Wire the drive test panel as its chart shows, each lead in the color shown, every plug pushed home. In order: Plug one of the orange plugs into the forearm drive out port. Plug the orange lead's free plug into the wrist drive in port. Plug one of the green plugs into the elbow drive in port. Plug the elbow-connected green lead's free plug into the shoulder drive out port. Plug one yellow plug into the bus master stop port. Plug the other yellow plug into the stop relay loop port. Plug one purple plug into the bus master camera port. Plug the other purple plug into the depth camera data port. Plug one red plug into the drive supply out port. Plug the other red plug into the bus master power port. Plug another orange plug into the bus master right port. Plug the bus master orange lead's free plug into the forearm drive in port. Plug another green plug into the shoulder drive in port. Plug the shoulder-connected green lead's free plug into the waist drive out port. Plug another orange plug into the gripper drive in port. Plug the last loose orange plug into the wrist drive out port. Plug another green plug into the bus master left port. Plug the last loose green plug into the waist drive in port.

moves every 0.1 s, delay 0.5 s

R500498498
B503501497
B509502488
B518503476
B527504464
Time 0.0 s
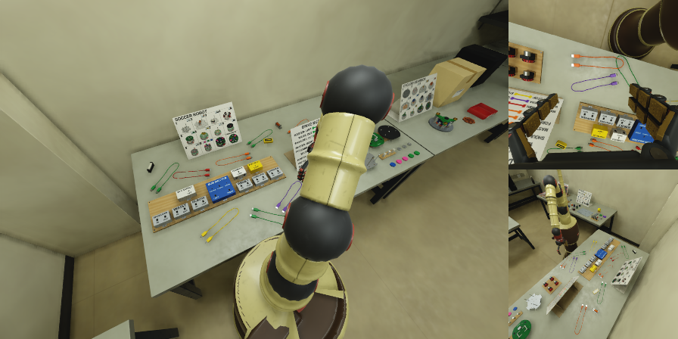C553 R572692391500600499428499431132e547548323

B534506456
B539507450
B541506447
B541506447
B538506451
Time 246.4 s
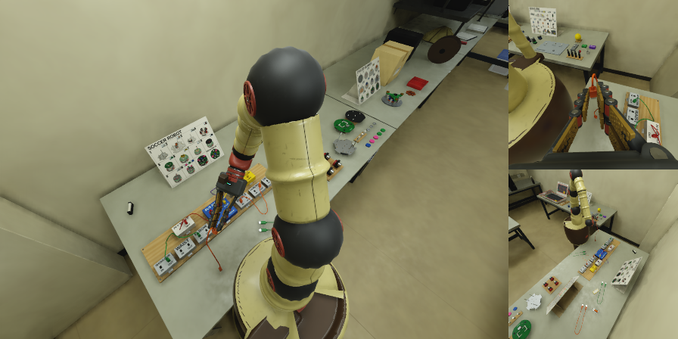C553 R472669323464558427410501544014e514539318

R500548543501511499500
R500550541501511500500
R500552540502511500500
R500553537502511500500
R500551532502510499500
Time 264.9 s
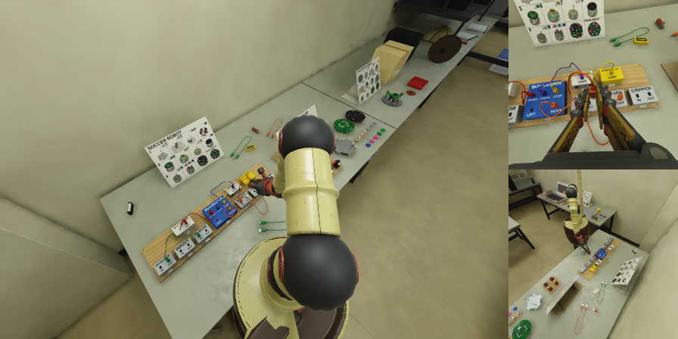C553 R503721396452568555577503564012e534575325

R501515498501501500500
R501507499
R501502499500500500500
hold
hold
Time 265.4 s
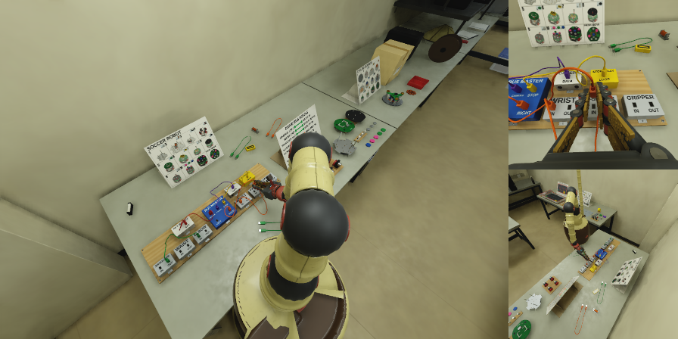C553 R506740402444559558572501569012e541597337

hold
hold
R500498498
R499498497
hold
hold
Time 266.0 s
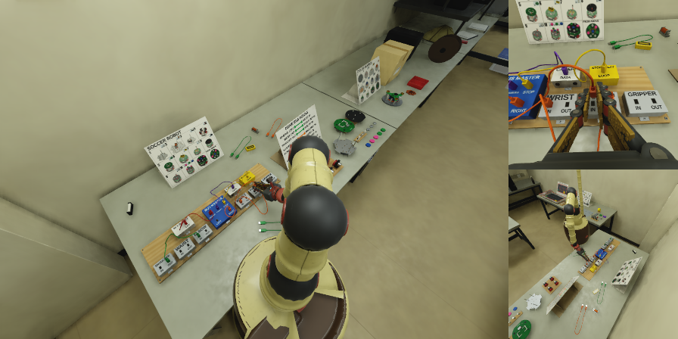C553 R506742402444559558573501569012e541600338

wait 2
R501500498
R502502497
R502504496
R502504496501500499500
R501504496
R501503496
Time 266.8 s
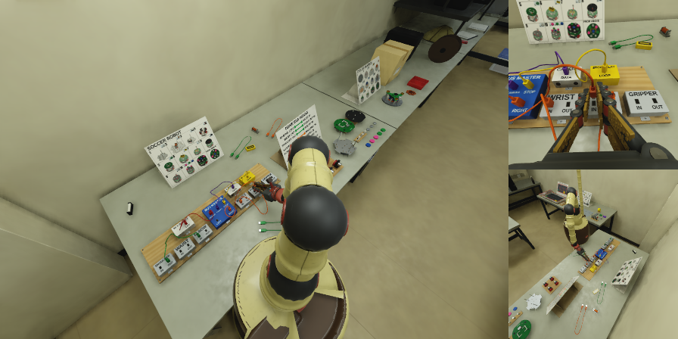C553 R506742402444559558573501569012e541600338

R501503497500501500500
R500502499
R499501500
R499501501
R499502500
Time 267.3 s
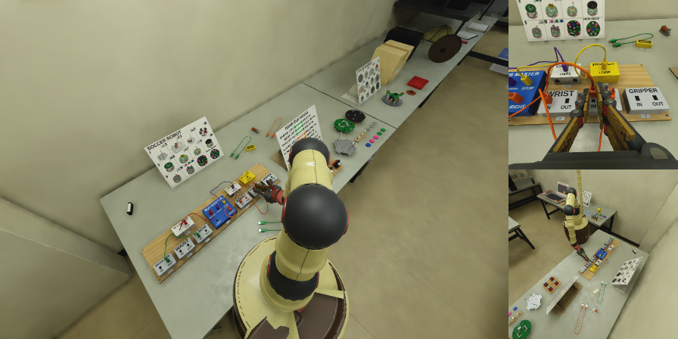C553 R507745400444559559572500569012e542602338

R499501499
R499501499
R500502499
R501504498
R501504498500500499500
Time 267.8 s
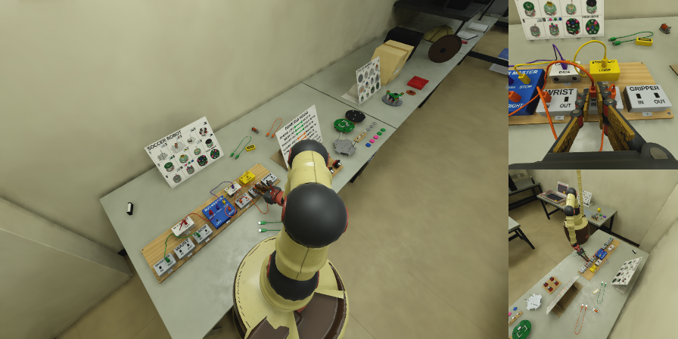C553 R507747401445559559573500568012e541604338

R500503499499500499500
R500504499
R501505499498500498500
R501505499
R501505499499501498500
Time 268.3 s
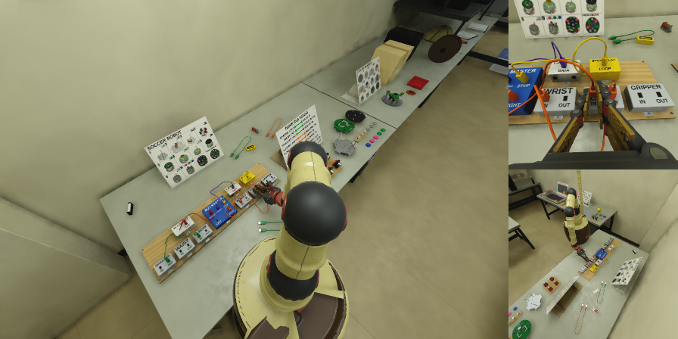C553 R507749401444559559573500569012e541606338

R501506499
R501507499
hold
Re497504497
hold
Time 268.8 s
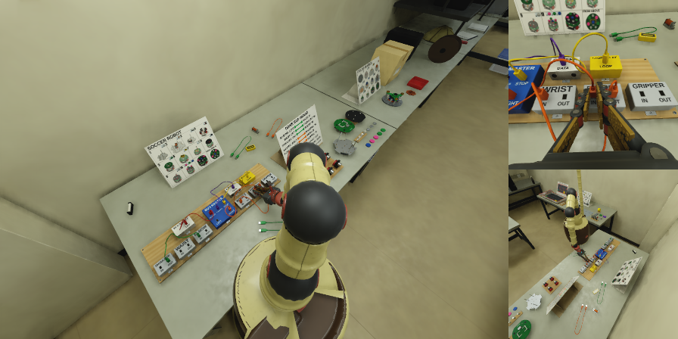C553 R507750401445560558572500569012e541607339

hold
R501506498
R502502498
R502499497499501499511
R502498497
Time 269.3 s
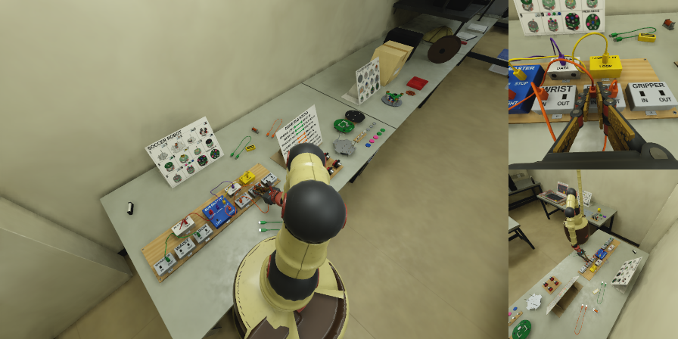C553 R507749402445560558573500569012e541607339

hold
hold
hold
hold
hold
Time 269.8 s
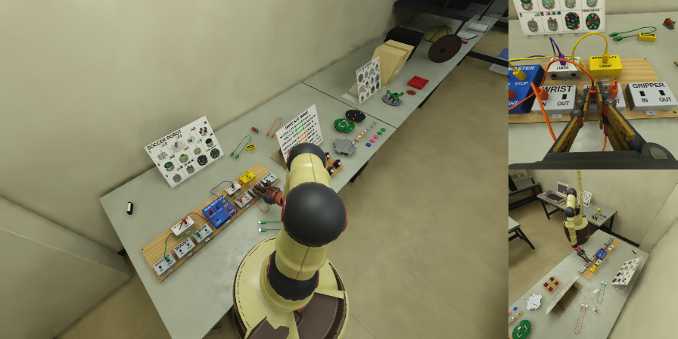C553 R507749401445560558573501569012e541606337

R499496501
R498495502
R498495501
hold
hold
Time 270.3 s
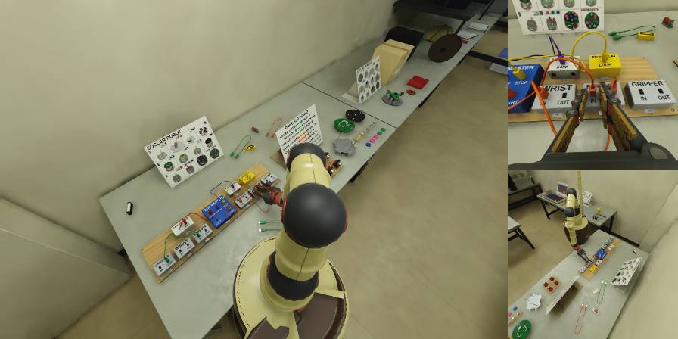C553 R507749400446561558573500568023e540606337

R500499499501500500477
hold
R500498498500500500500
hold
R500498499
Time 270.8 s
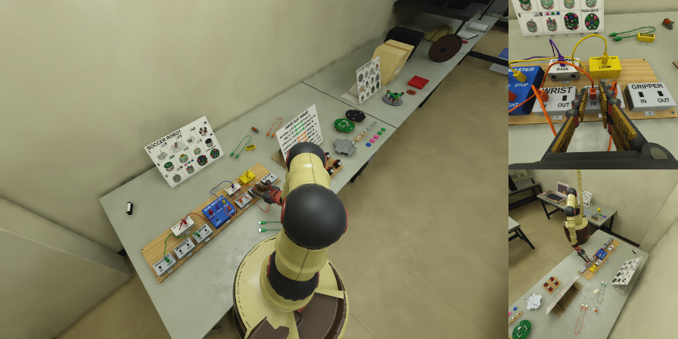C553 R506748401446561558573500568023e540605337

hold
hold
hold
hold
hold
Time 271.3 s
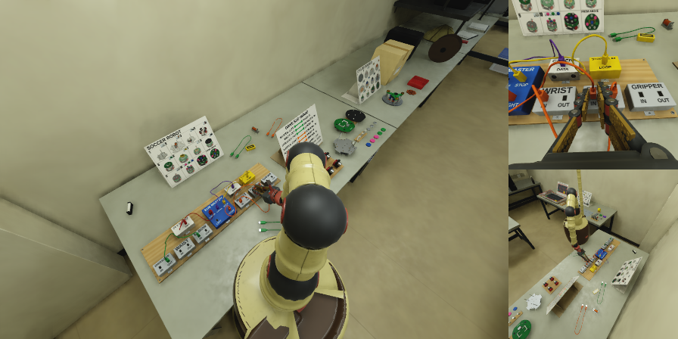C553 R506748401446561558573500568013e540605337

hold
hold
R499500499
R499501500499499499500
R498503500
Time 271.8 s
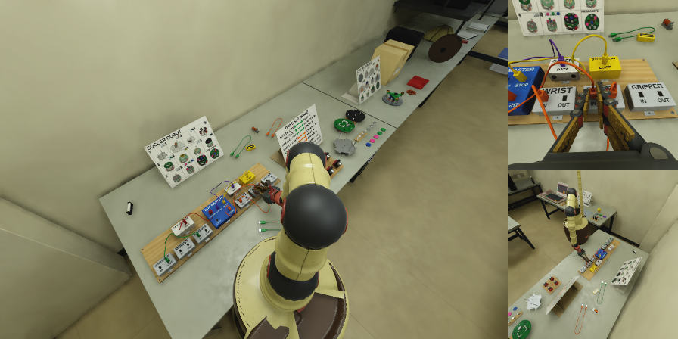C553 R506748401446561558573500568012e540605337

R498505500
R498506500
R498508500
R498509500
R498510500
R498511500
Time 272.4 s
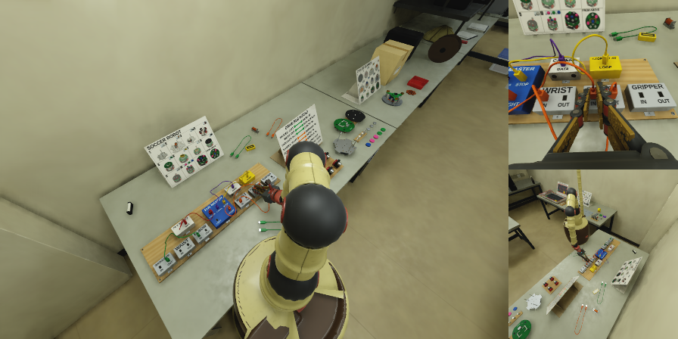C553 R506748402446561558573500569012e539605339

hold
hold
hold
R499503499500501500500
R499500499501501501511
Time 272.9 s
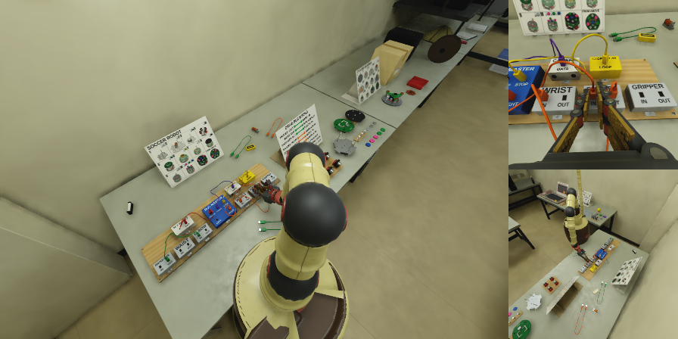C553 R506749403445561558573500569012e540606339

R499499499
hold
R499499499
hold
hold
hold
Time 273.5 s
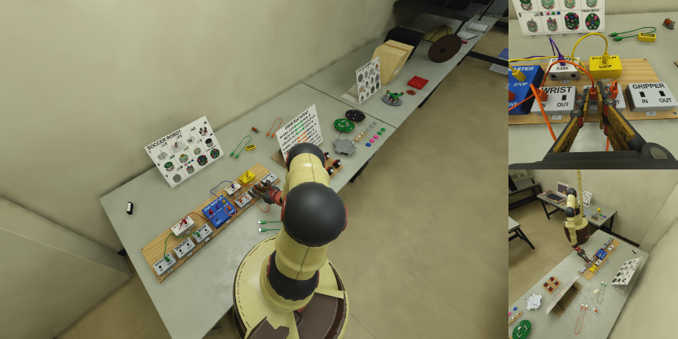C553 R506749402445560558573500568012e540606338

R499496500
R498495501
R498495501
hold
hold
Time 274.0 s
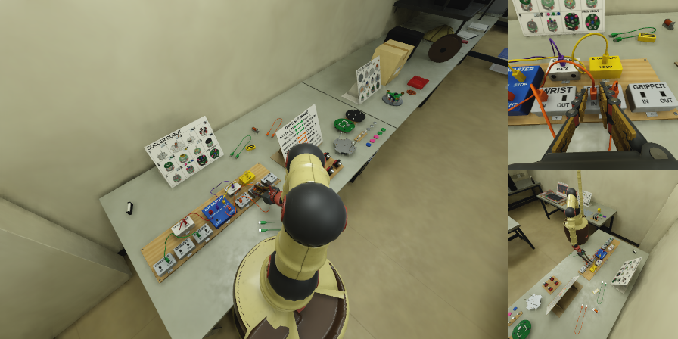C553 R506750401445560558573500568023e540606338

R500498499500500500477
hold
hold
hold
hold
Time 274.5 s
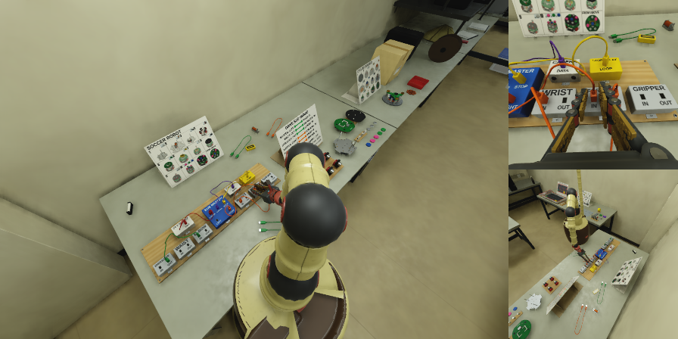C553 R505748402445560558573500568023e539606337

hold
hold
hold
hold
hold
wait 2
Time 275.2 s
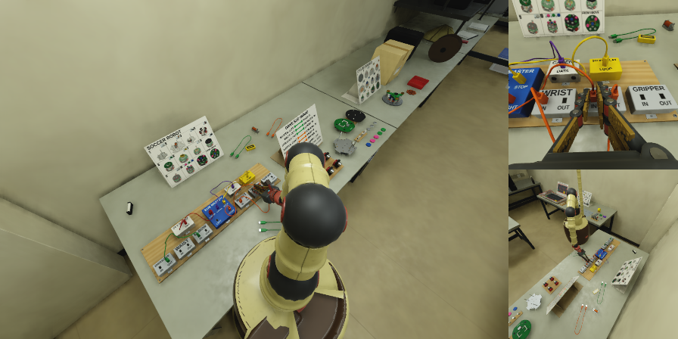C553 R505748402445560558573500568012e539605337

R500499499
R500500499499500499500
R500501499498500498500
R500502499
R500504498
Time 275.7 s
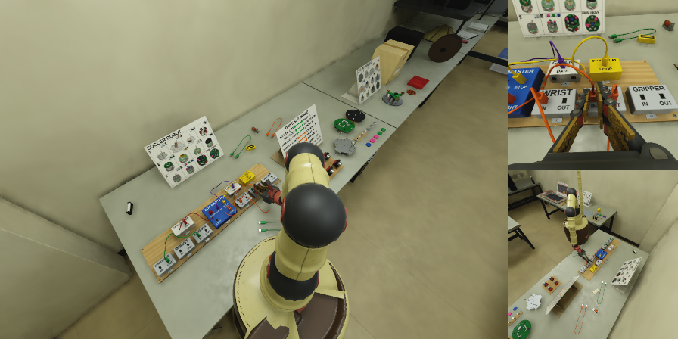C553 R505748402445560558573500568012e539605337

R500505498
R500506498
R500507498
R500508498
hold
hold
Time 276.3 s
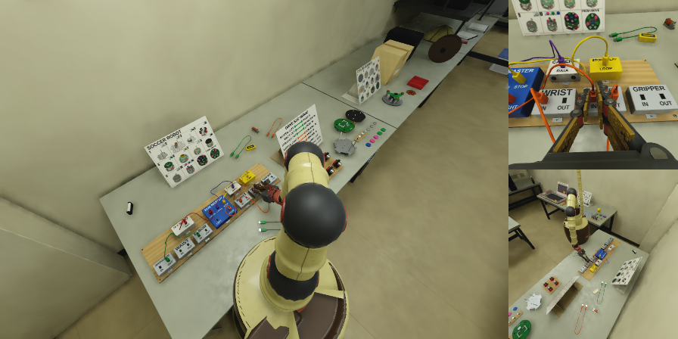C553 R505749403446561558573500568012e539605339

R500503498
R500499498499500499519
hold
hold
R500498498
hold
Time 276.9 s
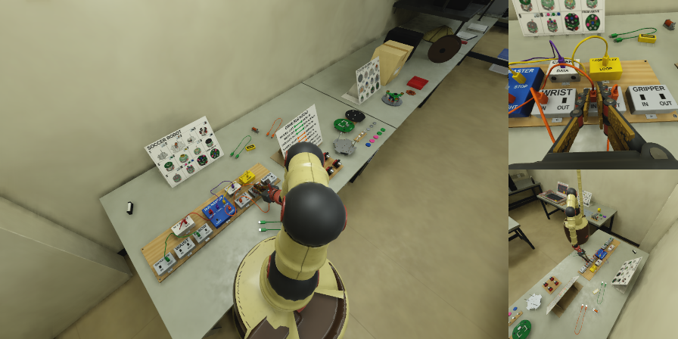C553 R505748404445561558573500569012e539605339

hold
R501497498
R506490493
R511481487500501500500
R516473481497503501500
